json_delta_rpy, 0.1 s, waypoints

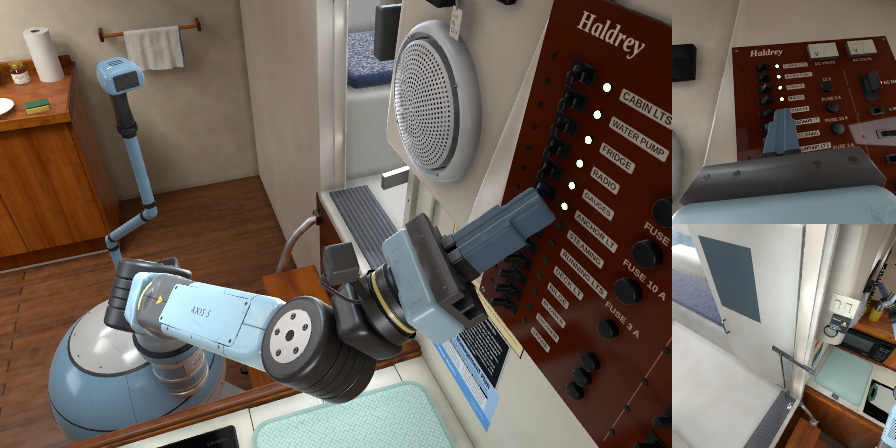R 959 -249 1695, 63 44 64, 57 -82 0, 0. Camera 960 -603 1944, -34 69 -64, 90 44 0

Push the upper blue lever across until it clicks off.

{"arm": {"position": {"x": -5.3, "y": 6.6, "z": 2.2}, "rotation": {"roll": 0.3, "pitch": 0.7, "yaw": -0.6}}}
